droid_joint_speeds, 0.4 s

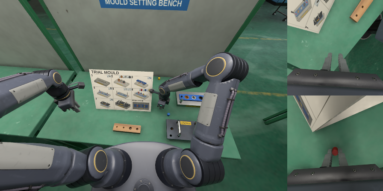R joints -5 47 4 106 -40 36 -27, 444 -132 26, -1 1 -100, 94 -35 -1, 17. L joints 12 -1 -7 115 -22 61 -77, 324 360 221, 0 0 -100, -92 -38 0, 18. Torso joints 577. Base. Head 0 54. Camera 45 1 731, 58 0 -81, 0 -100 0

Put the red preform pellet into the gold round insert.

[0.23, -0.32, 0.11, -0.11, 0.20, 0.34, -0.29, 1.00, 0.00, 0.00, 0.00, 0.00, 0.00, 0.00, 0.00, 0.83, 0.000, 0.000, 0.000, 0.000, 0.00, 0.00]
